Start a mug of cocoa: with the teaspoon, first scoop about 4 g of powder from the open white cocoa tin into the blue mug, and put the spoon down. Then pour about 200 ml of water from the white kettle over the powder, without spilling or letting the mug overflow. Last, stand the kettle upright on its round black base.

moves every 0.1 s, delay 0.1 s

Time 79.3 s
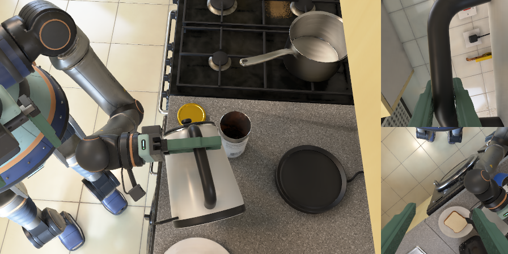C564 R441624297501600500575499566080e373587293 L513661318600496507502598522023e457715363

L511502475516501505500
L508499481512501504500
L504497489507500502500e507493491
L501496495
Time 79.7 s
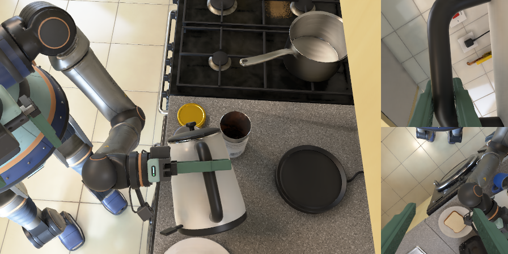C564 R441624297501600500575499566080e373587293 L518664308600501506496590543023e459712356

L500497499501500501500
hold
hold
hold
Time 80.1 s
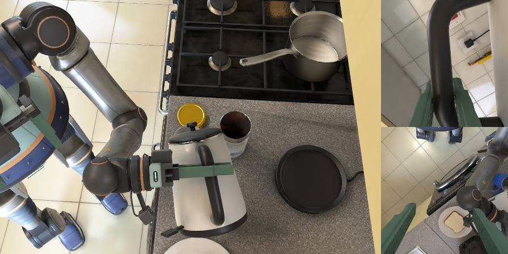C564 R441624297501600500575499566080e373587293 L518664307600502506495589546023e460711355

L499497500500500500500
hold
hold
hold
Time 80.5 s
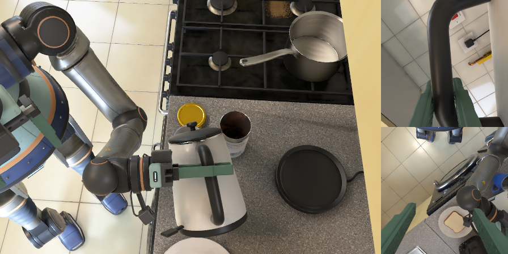C564 R441624297501600500575499566080e373587293 L518664307600502506496588547023e460711355

hold
hold
hold
hold
